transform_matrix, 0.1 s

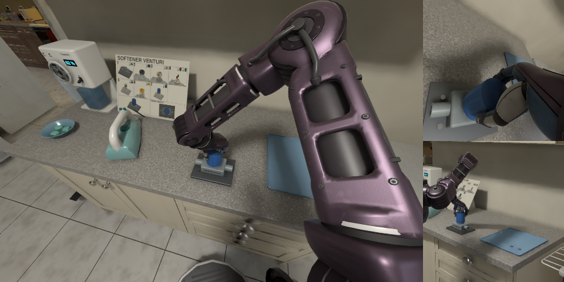R 465 -101 107, 1 0 -100, 47 -88 1, 51, tips 13 7 105, 20 71 106, 5 71 105, -8 35 47, -18 34 43. Base. Camera 129 -17 527, 68 -15 -72, -21 -98 0
matrix: 0.884 0.466 0.008 0.465 0.467 -0.885 -0.002 -0.101 0.006 0.005 -1.000 0.107; gripper: 0.051; thumb: 0.013 0.007 0.105; index: 0.020 0.071 0.106; middle: 0.005 0.071 0.105; ring: -0.008 0.035 0.047; little: -0.018 0.034 0.043
base: 0.000 0.000 0.000

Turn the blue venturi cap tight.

matrix: 0.999 0.053 0.002 0.465 0.053 -0.999 -0.008 -0.101 0.002 0.008 -1.000 0.107; gripper: 0.036; thumb: 0.015 0.027 0.102; index: 0.019 0.061 0.105; middle: 0.005 0.063 0.103; ring: -0.008 0.034 0.047; little: -0.018 0.035 0.042
